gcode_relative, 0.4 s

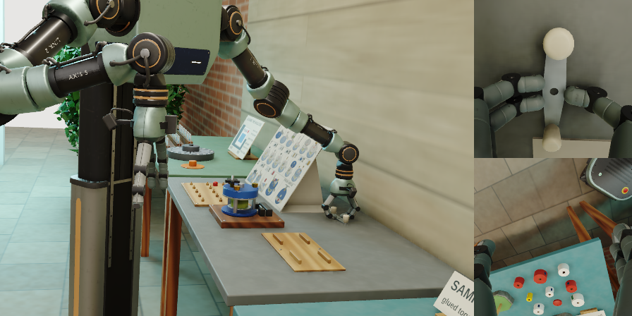R 384 -370 280, 3 0 -100, -50 87 -1, 126, tips 0 -75 146, 12 74 147, -12 74 147. L 308 664 -1, 0 0 -100, -66 -75 0, 18, tips 0 19 129, 12 -16 130, -12 -16 130. Base. Camera 1047 -1084 519, -55 82 -18, 82 57 7

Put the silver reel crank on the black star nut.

T1 G91 G1 X0.1 Y0.4 Z0.1
T2 G91 G1 X12.0 Y-14.0 Z35.2 A0.0 B0.0 C0.0 S2.7
T2 M100 (index) 0.0 1.6 0.1
